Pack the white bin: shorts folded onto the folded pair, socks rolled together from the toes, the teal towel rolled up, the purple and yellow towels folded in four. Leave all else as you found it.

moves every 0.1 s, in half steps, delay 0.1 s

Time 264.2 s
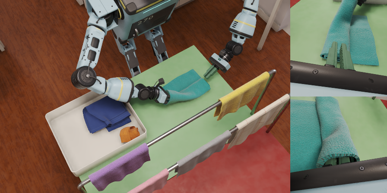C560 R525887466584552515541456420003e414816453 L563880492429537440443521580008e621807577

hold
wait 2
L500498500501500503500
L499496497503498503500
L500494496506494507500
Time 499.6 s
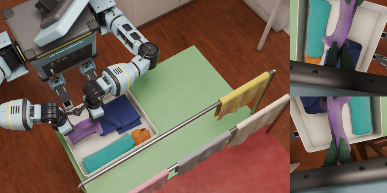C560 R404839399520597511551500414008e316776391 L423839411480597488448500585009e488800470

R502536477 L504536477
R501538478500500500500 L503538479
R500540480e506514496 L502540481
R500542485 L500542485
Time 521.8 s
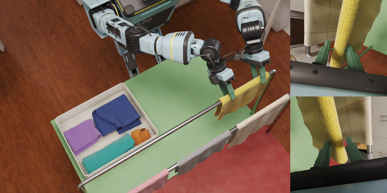C560 R572794412542576450539436434036e478767468 L603793431524577440461564566036e596781534

hold
R500500500
hold
hold
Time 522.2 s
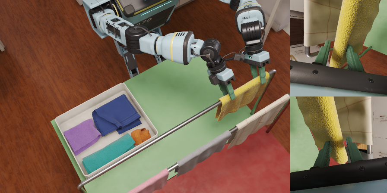C560 R572794413542576450539435434036e478767468 L603794431524577440461564566036e596781534

hold
hold
hold
hold
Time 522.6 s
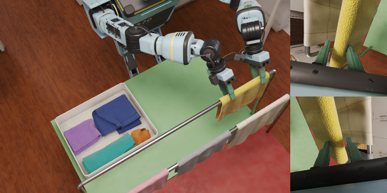C560 R572794413542576450539435434036e478767468 L603794431524577440461564566036e596781534

hold
hold
hold
hold
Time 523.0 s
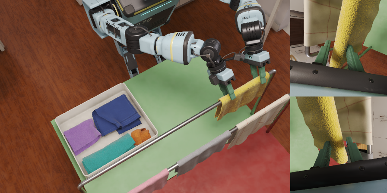C560 R572794413542576450539435434036e478767468 L603794431524577440461564566036e596781534

hold
hold
hold
hold
hold
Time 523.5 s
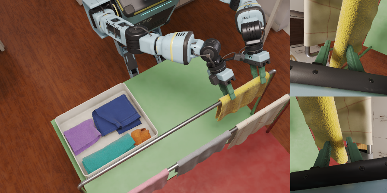C560 R572794413542576450539435434036e478767468 L603793431524577440461564566036e596781534

hold
hold
hold
hold
hold
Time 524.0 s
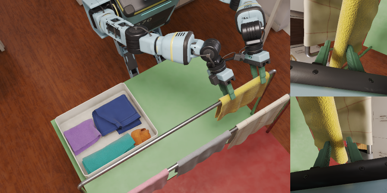C560 R572794413542576450539435434036e478767468 L603793431524577440461564566036e596781534

hold
hold
R503504499 L500504500499500502500
R503508499502500501497 L501508498499500502497e504498506
R503506499
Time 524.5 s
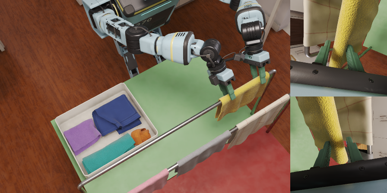C560 R572794412542576450539436434036e478768468 L603794431524577440460564566036e596782534

R501502498500500500497 L500500500498500499497
R500500500
R500500500500500500497 L500500500500500500497
hold
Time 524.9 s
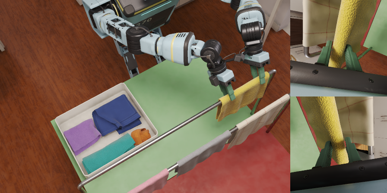C560 R572795412542576451539436434028e479768468 L603795431524576440461564565027e597781535

R500500500500500500497 L500500500500500500497
hold
R500500500500500500497 L500500500500500500497
hold
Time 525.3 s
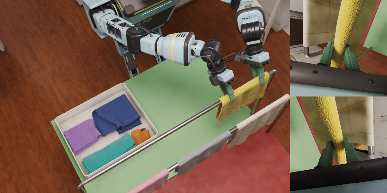C560 R572795412542577451540436434022e479768468 L603794431524576440461564566022e597781535

R500500500500500500497 L500500500500500500497
hold
hold
hold
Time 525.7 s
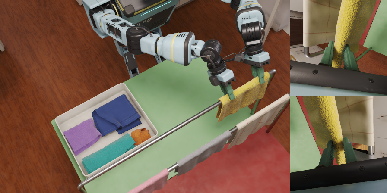C560 R572795412541577451540436434021e479768468 L603794431524576440460564565021e597781535

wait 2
R499496502498500499500 L499500502
R497494503 L498498504
R496492505 L498496505
R496492505 L498492505
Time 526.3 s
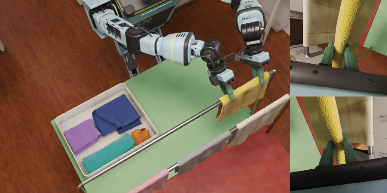C560 R572795412542576450539436434021e478768467 L603794431524576440461564565021e597781535

R496490505 L495490506
R497490507 L495490506500502500500
R497490507 L495490506
R496492505 L497490507
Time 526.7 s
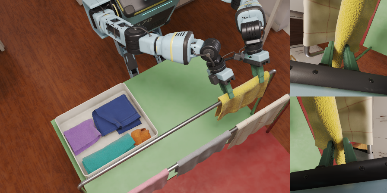C560 R572793413542576450539436434021e477767467 L602794431523576440461564566021e597781535

R497494503500500500497 L497490507
R498496504 L495490506
R498494505500500500497 L494490508
R498494505 L494488508
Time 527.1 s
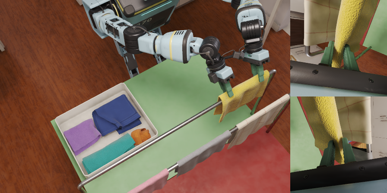C560 R571792414542576450539436434018e477766467 L602793432523576440461564566022e598780536

R498494505498500499497 L494488508
R498496505 L494490508
R498496505500500500497 L498492505
R497496503 L498496504502500501497
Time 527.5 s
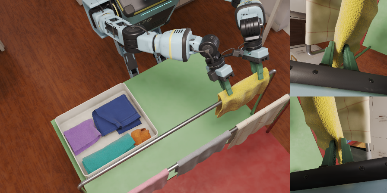C560 R570791415542576450539435435013e476765467 L601791433523576439461564566020e598780537

R497494503500500500497 L498496504
R498494504 L497494503500500500497
R498496504 L497494503
R498496505 L498494504500500500497
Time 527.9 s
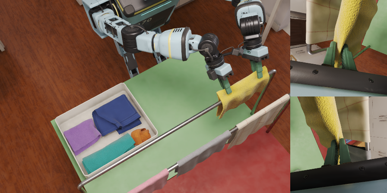C560 R570789416542576450539435435006e475764467 L601790434523576440461564566015e598779537

R498494504 L498494504
R498494504 L498494505500500500497
R498496505 L498494505
R497494503 L498496504500500500497
